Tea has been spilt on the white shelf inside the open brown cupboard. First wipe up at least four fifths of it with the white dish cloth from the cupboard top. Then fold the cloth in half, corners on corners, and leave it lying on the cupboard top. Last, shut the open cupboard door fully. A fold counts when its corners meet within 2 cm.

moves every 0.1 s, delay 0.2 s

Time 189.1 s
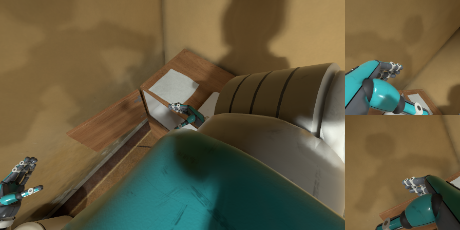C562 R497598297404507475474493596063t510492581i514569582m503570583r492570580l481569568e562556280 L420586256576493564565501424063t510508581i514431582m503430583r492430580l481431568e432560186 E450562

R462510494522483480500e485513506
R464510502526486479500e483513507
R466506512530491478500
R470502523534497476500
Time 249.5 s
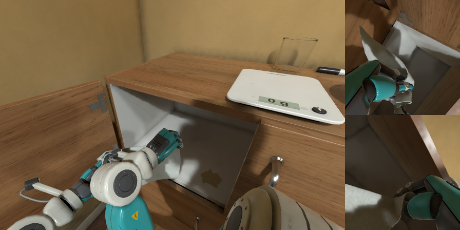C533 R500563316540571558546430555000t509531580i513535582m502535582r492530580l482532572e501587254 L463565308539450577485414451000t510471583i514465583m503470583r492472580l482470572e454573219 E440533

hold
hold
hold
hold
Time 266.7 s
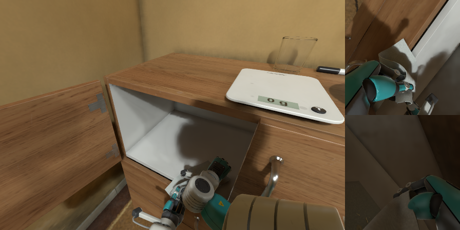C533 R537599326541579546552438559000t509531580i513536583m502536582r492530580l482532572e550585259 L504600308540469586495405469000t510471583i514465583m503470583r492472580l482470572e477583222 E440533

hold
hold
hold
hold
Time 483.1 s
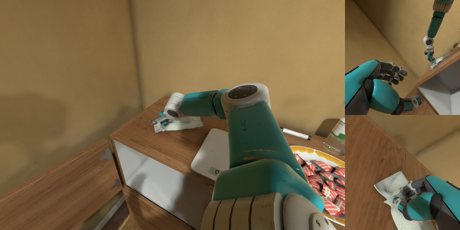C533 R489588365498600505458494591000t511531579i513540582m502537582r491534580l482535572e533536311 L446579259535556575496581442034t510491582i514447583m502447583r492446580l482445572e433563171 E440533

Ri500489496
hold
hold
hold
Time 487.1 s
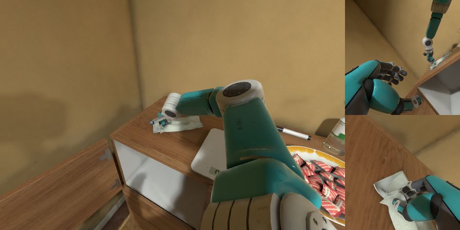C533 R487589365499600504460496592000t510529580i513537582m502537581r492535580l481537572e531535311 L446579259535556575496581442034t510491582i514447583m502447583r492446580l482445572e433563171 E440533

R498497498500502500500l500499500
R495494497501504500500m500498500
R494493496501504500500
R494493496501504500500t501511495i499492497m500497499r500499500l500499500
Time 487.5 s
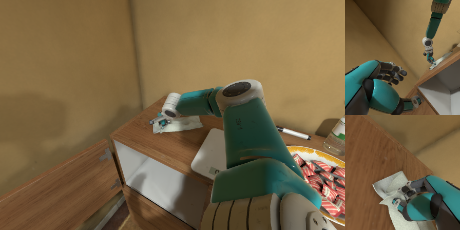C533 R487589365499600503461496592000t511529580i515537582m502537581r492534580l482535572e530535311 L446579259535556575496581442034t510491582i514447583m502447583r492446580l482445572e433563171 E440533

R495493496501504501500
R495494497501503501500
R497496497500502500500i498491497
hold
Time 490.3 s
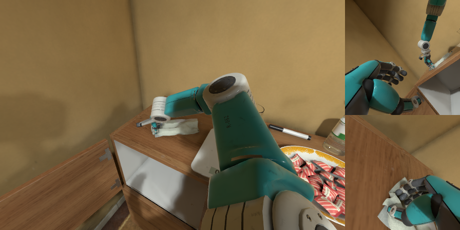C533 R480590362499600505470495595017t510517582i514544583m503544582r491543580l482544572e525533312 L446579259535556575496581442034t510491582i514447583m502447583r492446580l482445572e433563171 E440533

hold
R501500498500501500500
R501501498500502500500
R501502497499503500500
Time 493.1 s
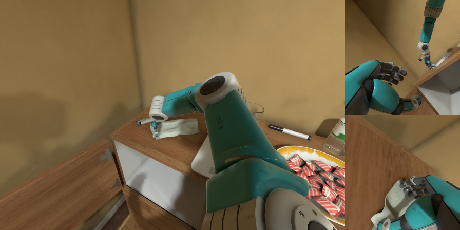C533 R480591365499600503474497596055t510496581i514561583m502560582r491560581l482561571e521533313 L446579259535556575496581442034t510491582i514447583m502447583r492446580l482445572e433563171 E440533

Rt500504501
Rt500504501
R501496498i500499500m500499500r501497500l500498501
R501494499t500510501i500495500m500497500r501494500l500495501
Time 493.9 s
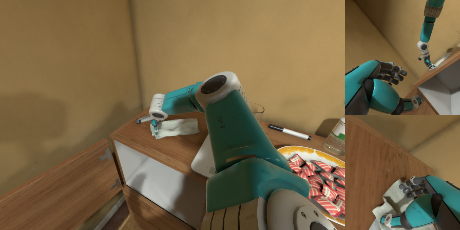C533 R480589365499600503474497596041t510506583i514556583m502558582r492556581l482557572e521532313 L446579259535556575496581442034t510491582i514447583m502447583r492446580l482445572e433563171 E440533

R501498499499509500500
R501498498499509500500t500498500i500499500m500499500r500498500l500499500
R500498498500509500500i500499500l499500500
R500499498500509500500i500499500l500501500
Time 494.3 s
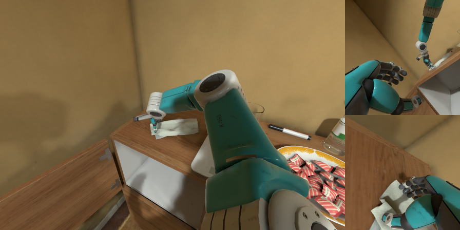C533 R480588365500600503483497598042t510505582i514557583m502558582r492558581l482559572e520531313 L446579259535556575496581442034t510491582i514447583m502447583r492446580l482445572e433563171 E440533

Rl500500499
R501499498500502500500l500499500
Rl500499500
hold
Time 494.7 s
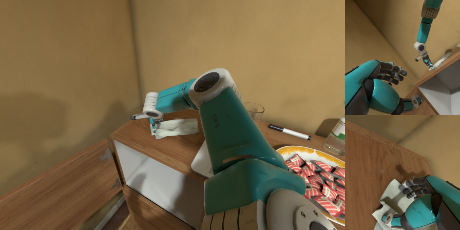C533 R480588365500600502494498600041t510506582i514556583m502556583r492556581l482559572e518531313 L446579259535556575496581442034t510491582i514447583m502447583r492446580l482445572e434563171 E440533

Rr500498500l500498500
R501499498500502500500t500506500i500497500m500498500
R501499498499504500500t500504500i500495500m500495500r500496500l500496500
R501499497499505500500t500504500i500498500m500498500r500495500l500495500
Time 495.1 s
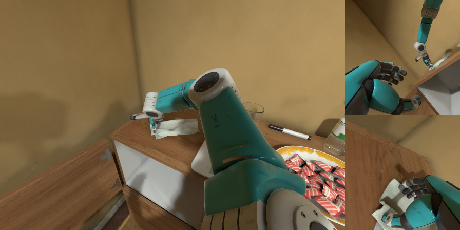C533 R480588365500600502494498600041t510506582i514556583m502556583r492556581l482557572e518531313 L446579259535556575496581442034t510491582i514447583m502447583r492446580l482445572e433563171 E440533

R500499497499505500500t500510498i500494499m500496499r500494500l500494500
R501499497500505500500t500502500i500499500m500499500r500495500l500495500
R501499497500504500500t500507499i500495500m500497500r500496500l500496500
R501501497500503500500t500501500i500499500m500500501
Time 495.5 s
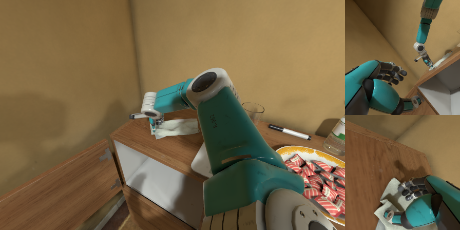C533 R480588365500600500501500600031t510512582i514552583m502553582r492550581l482551572e517530313 L446579259535556575496581442034t510491582i514447583m502447583r492446580l482445572e434563171 E440533

R501503498t500508499i500495500m500498500r500498500
R501504498t500496500i500501500r500503500l500503500
R500504498
R500504498
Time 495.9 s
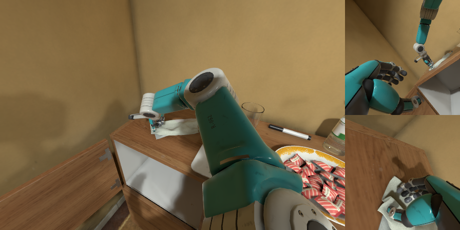C533 R480589364500600500506500600022t510517581i514548583m502551583r492546581l482547572e516531313 L446579259535556575496581442034t510491582i514447583m502447583r492446580l482445572e434563171 E440533

R501503498t500495500i500503500m500502500r500504500l500503500
R502501497500497500500
R502500496500495500500t500495500i500505500m500504500r500504500l500504500
R502500496500494500500t499495501
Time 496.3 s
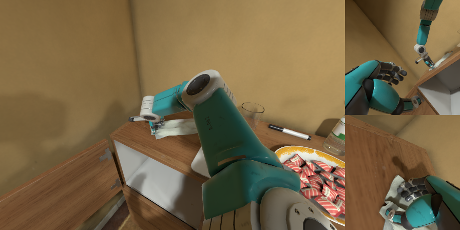C533 R480591364500600500505500600027t510513582i514549583m502550582r492550581l481551572e515531313 L446579259535556575496581442034t510491582i514447583m502447583r492446580l482445572e434563171 E440533

R502500496500493500500t499493501i500506500m500504500r500504500l501503500
R503500496500493500500t499493500i500506500l501502500
R503500496500493500500t499491500i500507500m500504500r500504500l500504500
R503500496500494500500i500505500l500502500
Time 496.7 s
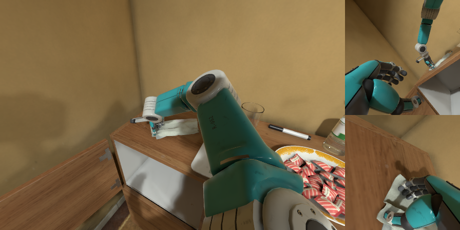C533 R480591364500600500497500600035t510509582i514554583m502554582r492554581l482555572e517531313 L446579259535556575496581442034t510491582i514447583m502447583r492446580l482445572e433563171 E440533

R503500497500495500500t500491499i500506499m500504500r500504500l500504499
R502500497500495500500t500493499
R502500496500495500500t500493499i500503500m500504500r500504499l500504499
R502499496500496500500i500500501m500504501
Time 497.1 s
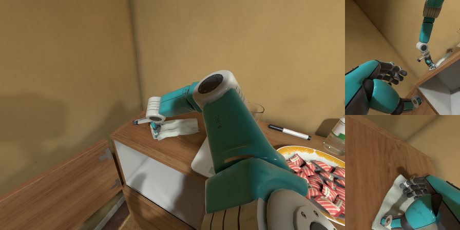C533 R481591363500600500488500599048t510502582i514561583m502558582r492558581l482559572e520532313 L446579259535556575496581442034t510491582i514447583m502447583r492446580l482445572e433563171 E440533

R503499497500496500500m500504501r500502500
Ri500498500m501504500
Rt500502501i500498500
R501500498t500504501i500498500m500503500
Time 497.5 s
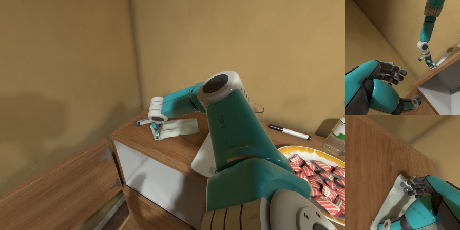C533 R481591362500600500481500598057t510496581i514564583m502561583r492562580l482562571e522532313 L446579259535556575496581442034t510491582i514447583m502447583r492446580l482445572e433563171 E440533

hold
Ri500497500m500501500r500496500l500498501
Rt500510501i500494501m500497500r500494500l500495501
Rt501517501i500491501m500495500r500494500
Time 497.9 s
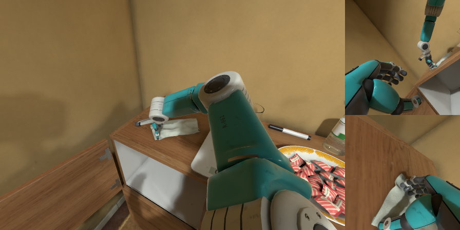C533 R481591362500600500481500598055t510498582i514562583m503563583r492563581l482562571e523532313 L446579259535556575496581442034t510491582i514447583m502447583r492446580l482445572e433563171 E440533

Rt501517500i500491500m500494500l500497500
Rt501508500i500495500m500497500r500497500l500498500
Rt500501499i500496499m500497500r500495500l500496500
Rt500503499i500492500m500492500r500490500l500490500
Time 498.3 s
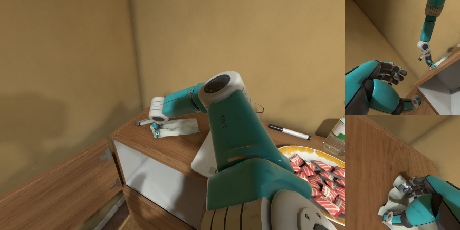C533 R481591362500600500481500598037t510510583i514556583m503558583r492556581l482557572e523532313 L446579259535556575496581442034t510491582i514447583m502447583r492446580l482445572e433563172 E440533

Rt500502499i500493500m500493500
Rt500500499i500496500
Rt500501500i500496500m500496500r500495500l500496500
Rt499500500
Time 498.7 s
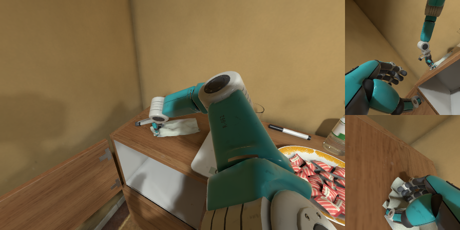C533 R481591362500600500481500598027t510514582i514550583m503551583r492548581l482548572e523532313 L446579259535556575496581442034t510491582i514447583m502447583r492446580l482445572e433563171 E440533

Rm500498500
Rm500498500r500498500l500498500
Rl500498500
Rr500498500l500498500
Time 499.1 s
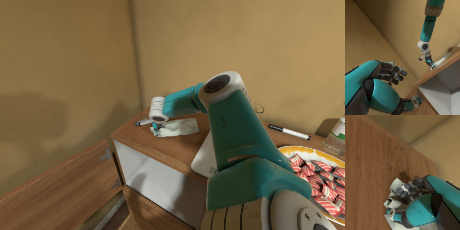C533 R481591362500600500481500598024t510514582i514548583m503548583r492543581l482545572e523532313 L446579259535556575496581442034t510491582i514447583m502447583r492446580l482445572e433563171 E440533

Ri500497499
Rl500499500
Ri500498500
hold
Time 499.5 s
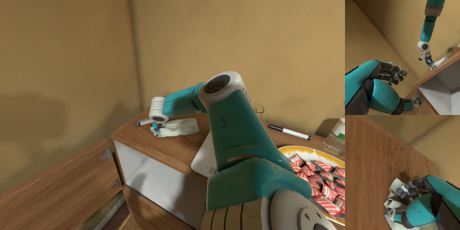C533 R481591362500600500481500598023t510514582i514547583m503547583r492541581l482542572e523532313 L446579259535556575496581442034t510491582i514447583m502447583r492446580l482445572e433563171 E440533

hold
R501500498500499500500t500499500r500501500l500501500
Rt500498500i500502500m500502500r500505500l500504501
R501499498t500492500i500509500m500509500r500511500l500511501
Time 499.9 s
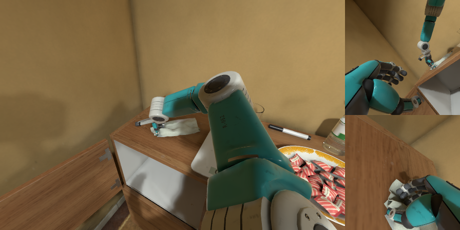C533 R481591362500600500481500598022t510515582i514546583m503546583r492541581l482542572e523532313 L446579259535556575496581442034t510491582i514447583m502447583r492446580l482445572e433563171 E440533

R501499498500499500500t500495500i500506500m500506500l499511500
Rt500494500i500509500m500507500r500509500l500511499
Rt500496500i500507499m500504500r500507500
Rt500495500i500509499m500505500r500507500l501504500
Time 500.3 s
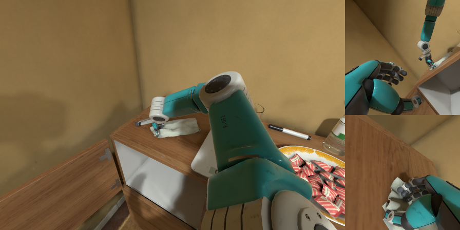C533 R481591362500600500479500598033t510509582i514552583m503552583r492550581l481551573e523532313 L446579259535556575496581442034t510491582i514447583m502447583r492446580l482445572e433563171 E440533

hold
Ri500502500
Rt500497500i500501500m500504500r500503499l500503499
Ri500500501m500505500
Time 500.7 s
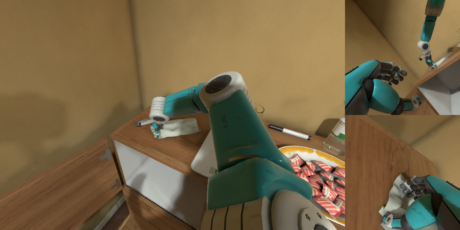C533 R482591362500600500479500598044t509505582i514560582m503557582r492558581l482558572e523532313 L446579259535556575496581442034t510491582i514447583m502447583r492446580l482445572e433563171 E440533

Rr500502500l500503499
hold
Rt500497500i500502500m499504500r500503500l500503499
Rm500502500
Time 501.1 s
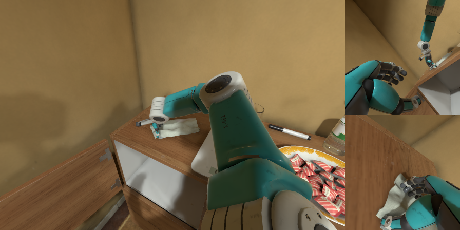C533 R482591362500600500479500598049t509502582i514561583m503561582r492561580l482561571e523532313 L446579259535556575496581442034t510491582i514447583m502447583r492446580l482445572e433563171 E440533

Rm500501500
hold
Rt500497500i500502500m500502500r500502500l500502499
Ri500503500
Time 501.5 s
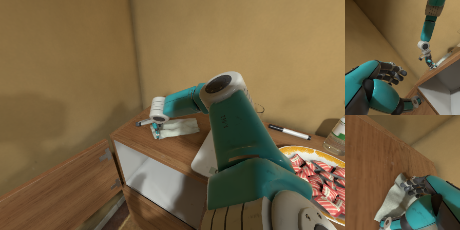C533 R482591362500600500479500598054t510500582i514563583m503564582r492563580l482564570e523532313 L446579259535556575496581442034t510491582i514447583m502447583r492446580l482445572e433563171 E440533

Rr500502500
hold
hold
hold
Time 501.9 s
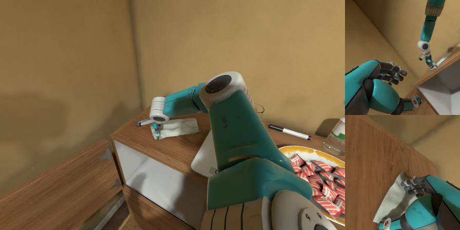C533 R482591362500600500479500598059t509497582i514566583m503565582r492565580l482565570e523532313 L446579259535556575496581442034t510491582i514447583m502447583r492446580l482445572e433563171 E440533

Rt500499500
hold
Ri500501500m500501500r500501500
hold
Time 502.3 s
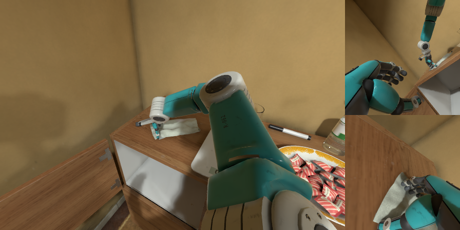C533 R482591362500600500479500598059t509496582i514566583m503565582r492566580l482565570e523532313 L446579259535556575496581442034t510491582i514447583m502447583r492446580l482445572e433563171 E440533

Rl500502499
hold
Rt500499500i500501500m500501500r500501500
hold
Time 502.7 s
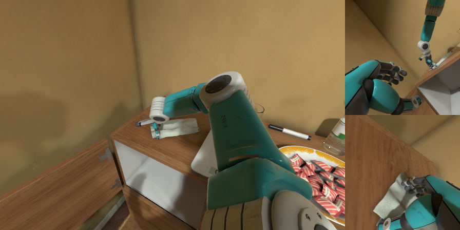C533 R482591362500600500479500598061t509496582i514567583m503566582r492566580l482565570e523532313 L446579259535556575496581442034t510491582i514447583m502447583r492446580l482445572e433563171 E440533

hold
hold
Rm500501500r500501500
hold
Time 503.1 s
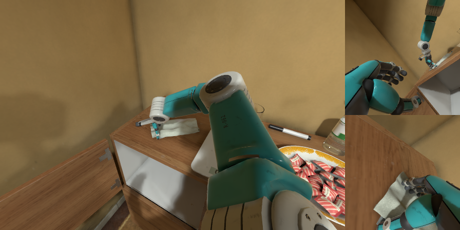C533 R482591362500600500479500598063t509495582i514568583m503567582r492567580l482567569e523532313 L446579259535556575496581442034t510491582i514447583m502447583r492446580l482445572e433563171 E440533

Rt501499500i500501500l500501499
hold
Rm500501500
hold
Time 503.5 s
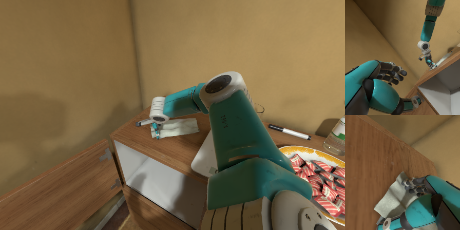C533 R482591362500600500479500598063t510494582i514568583m503568582r492568580l482566569e523532313 L446579259535556575496581442034t510491582i514447583m502447583r492446580l482445572e433563171 E440533

R501496498
R501492498
R501489498
R500488498
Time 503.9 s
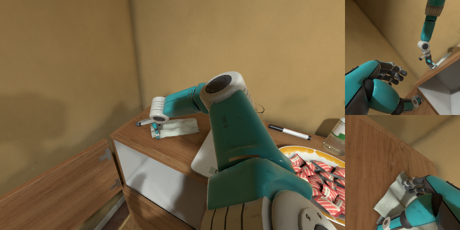C533 R482591362500600500479500598063t510494582i514568582m503568582r492568580l482566569e523532313 L446579259535556575496581442034t510491582i514447583m502447583r492446580l482445572e433563171 E440533

R500488498
R501488498
R501490498
hold
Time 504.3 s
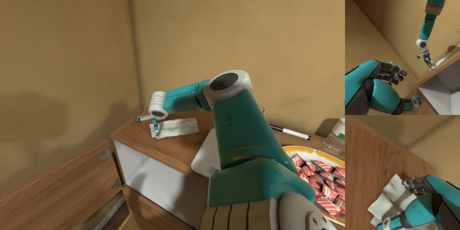C533 R481586362500600500479500598063t510494582i514568582m503568582r492568580l482566569e525531312 L446579259535556575496581442034t510491582i514447583m502447583r492446580l482445572e433563171 E440533

hold
hold
R523493500502495500500t500505500i500496500m500495500r500495500l499498501
R543488501504490501500t500506500i500490500l500495502
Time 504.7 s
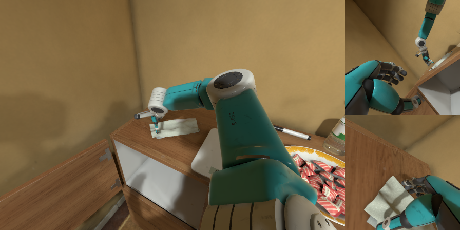C533 R481584362500600500479500598063t510494582i514568582m503568582r492568580l482566569e526530312 L446579259535556575496581442034t510491582i514447583m502447583r492446580l482445572e433563171 E440533

R550490500505488502500m500494500r500495500l500495502e548556480
R549495500505489502500t500510500i500492499m500490500r500490500l500495501
R551500502505489501500t500506500i500498499m500495500r500495500l499496500
R551504502505489501500t500511500i500495500m500490500r500491500l499497500
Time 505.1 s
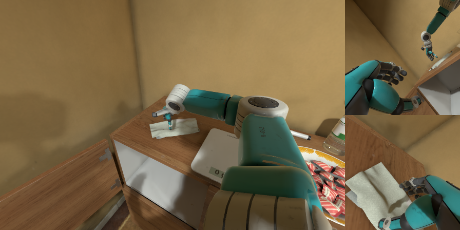C533 R495581362498600504468495595052t510499582i514559583m503563582r492563580l482560572e541545307 L446579259535556575496581442034t510491582i514447583m502447583r492446580l482445572e433563171 E440533

R552508503504489501500t500505500i500495500m500495500r500495500l499499499
R548509503504490501500t500505500i500495500m500495500r500495500l500500499
R530506501503493500500t500501500i500499500m501500500r500497500l500498499
Rt500501500i500499500m500499500l500499498
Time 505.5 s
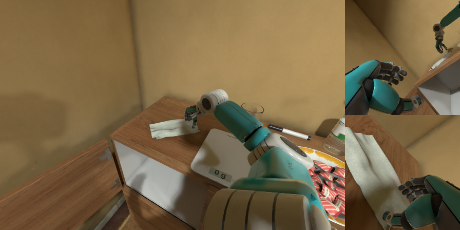C533 R516583364494599510454488588035t510509582i514554583m503553583r492554580l482553574e549558297 L445579259535556575496581442034t510491582i514447583m502447583r492446580l482445572e433563172 E440533

R501499499t500501500i500499500l499500498
Rr500499500
Rt500503500i500499500r500498500l499500499
R501502498498499499500i500498500m500497500
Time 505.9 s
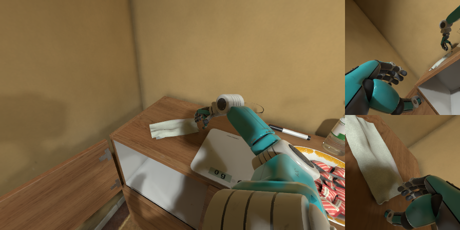C533 R524585365493599512448486584031t510511582i514551583m503552583r492551580l483550573e550560295 L445579259535556575496581442034t510491582i514447583m502447583r492446580l482445572e433563172 E440533

R502504497496498498500t500505500i500497500m500498500r500498500l500498500
R502505497496498497500t500502500i500497500m500496500
R502505497496498497500t500505499m500499500r500499500
R501506497497499498500t499500500i501500500
